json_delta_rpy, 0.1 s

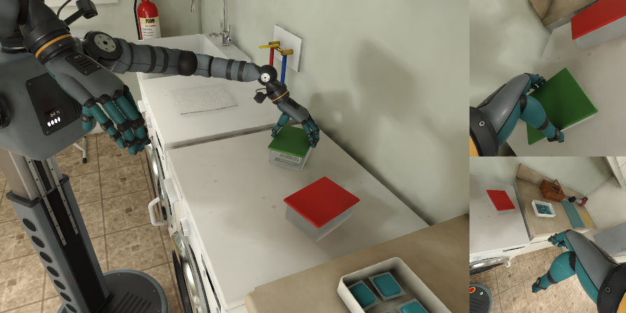R 349 -92 354, 0 0 -100, 100 0 0, 96, tips 15 -12 123, 21 106 124, 4 106 125, -13 107 122, -28 104 102. L 533 458 66, 3 0 -100, -100 4 -3, 96, tips 14 20 119, 20 -113 121, 4 -112 122, -13 -112 120, -28 -104 102. Camera 724 -445 646, -33 74 -58, 91 41 1

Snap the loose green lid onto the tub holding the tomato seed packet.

{"right": {"position": {"x": -0.5, "y": -0.1, "z": 0.1}}, "left": {"position": {"x": -0.1, "y": 0.1, "z": 1.5}, "thumb": {"thumb_x": 0.1, "thumb_y": 1.5, "thumb_z": -0.5}, "index": {"index_x": 0.0, "index_y": -0.7, "index_z": -1.0}, "middle": {"middle_x": 0.0, "middle_y": -1.4, "middle_z": -0.5}, "ring": {"ring_x": 0.0, "ring_y": -1.3, "ring_z": -0.4}}}
